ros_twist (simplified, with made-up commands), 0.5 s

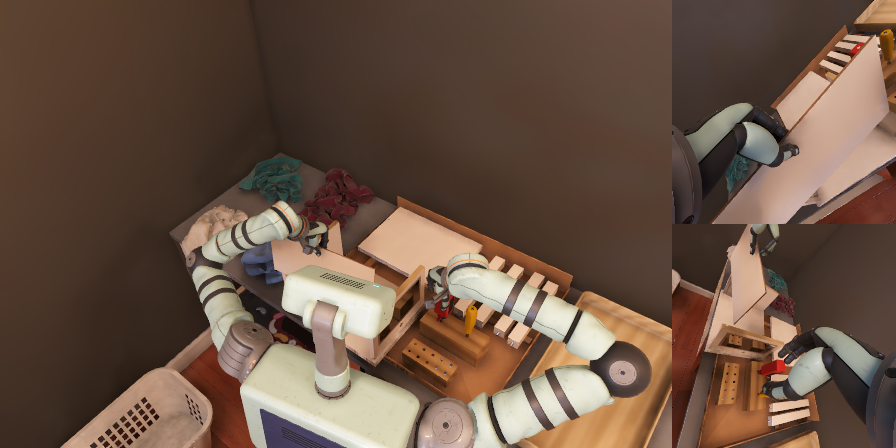R 348 -106 421, 0 0 -100, 75 66 0, 40, tips 13 13 104, 18 66 106, 3 66 106. L 405 230 385, -1 1 -100, -98 21 1, 0, tips 15 -32 104, 18 -43 105, 5 -41 103. Base. Camera -373 -312 1373, 62 38 -69, 45 -89 -9

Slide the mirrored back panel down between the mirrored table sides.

right_twist: {linear: {x: 0.000, y: 0.000, z: 0.000}, angular: {x: 0.00, y: 0.00, z: 0.00}}
right_gripper: {position: 0.041}
right_thumb: {thumb_x: 0.000, thumb_y: 0.000, thumb_z: 0.000}
right_index: {index_x: 0.000, index_y: 0.000, index_z: 0.000}
right_middle: {middle_x: 0.000, middle_y: 0.000, middle_z: 0.000}
left_twist: {linear: {x: 0.003, y: 0.003, z: -0.005}, angular: {x: -0.09, y: -0.05, z: -0.20}}
left_gripper: {position: 0.000}
left_thumb: {thumb_x: 0.000, thumb_y: 0.000, thumb_z: 0.000}
left_index: {index_x: 0.000, index_y: 0.000, index_z: 0.000}
left_middle: {middle_x: 0.000, middle_y: 0.000, middle_z: 0.000}
cmd_vel: {linear: {x: 0.000, y: 0.000}, angular: {z: 0.000}}
